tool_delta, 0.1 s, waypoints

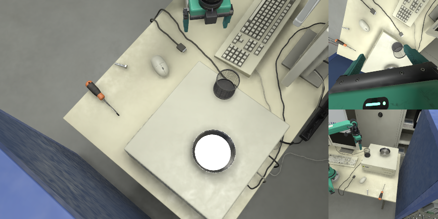R 108 867 538, 0 100 0, 100 0 10, 110. Camera 1289, -2 96 30, 100 2 0

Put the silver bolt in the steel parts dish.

R502496504
